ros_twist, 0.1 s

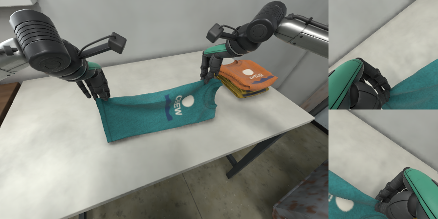R 569 -180 140, -6 8 -100, 97 24 -3, 0, tips 15 38 126, 21 53 126, 4 52 126, -12 48 122, -28 49 110. L 492 145 141, -2 -9 -100, -97 -23 4, 0, tips 16 -44 122, 21 -56 125, 4 -55 124, -12 -51 121, -28 -53 109. Base. Head -4 36. Camera 174 -6 424, 67 -6 -74, -7 -100 1

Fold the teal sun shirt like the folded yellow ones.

right_twist: {linear: {x: 0.071, y: 0.017, z: -0.066}, angular: {x: -0.02, y: 0.15, z: 0.00}}
right_gripper: {position: 0.000}
right_thumb: {thumb_x: 0.000, thumb_y: 0.000, thumb_z: 0.000}
right_index: {index_x: 0.000, index_y: 0.000, index_z: 0.000}
right_middle: {middle_x: 0.000, middle_y: 0.000, middle_z: 0.000}
right_ring: {ring_x: 0.000, ring_y: 0.000, ring_z: 0.000}
right_little: {little_x: 0.000, little_y: 0.000, little_z: 0.000}
left_twist: {linear: {x: 0.073, y: 0.014, z: -0.064}, angular: {x: -0.03, y: 0.14, z: 0.00}}
left_gripper: {position: 0.000}
left_thumb: {thumb_x: 0.000, thumb_y: 0.000, thumb_z: 0.000}
left_index: {index_x: 0.000, index_y: 0.000, index_z: 0.000}
left_middle: {middle_x: 0.000, middle_y: 0.000, middle_z: 0.000}
left_ring: {ring_x: 0.000, ring_y: 0.000, ring_z: 0.000}
left_little: {little_x: 0.000, little_y: 0.000, little_z: 0.000}
cmd_vel: {linear: {x: 0.000, y: 0.000}, angular: {z: 0.00}}
head: {pan: 0.00, tilt: 0.00}
